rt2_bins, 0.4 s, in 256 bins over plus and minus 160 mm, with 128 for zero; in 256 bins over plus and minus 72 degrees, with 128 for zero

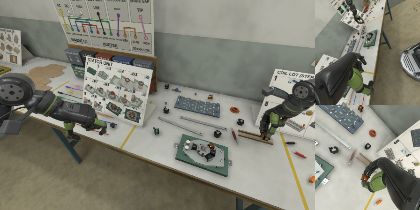R 505 -402 917, -44 11 -89, 87 -19 -46, 20, tips 16 29 124, 23 63 125, 6 63 125, -10 43 56, -22 42 51. L 360 254 1005, -1 0 -100, -36 93 0, 37, tips 15 -11 114, 15 -83 115, 6 -43 74, -10 -40 66, -21 -39 60. Base. Head 6 41. Camera 107 8 1384, 75 7 -66, 10 -100 0

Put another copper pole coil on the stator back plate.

0 126 192 148 127 120 128 242 128 128 128 128 128 128 128 128 128 128 128 128 128 128 128 128 128 128 128 128 128 155 128 128 128 128 128 128 128 128 128 128 128 128 128 128 128 128 128 128 128 128
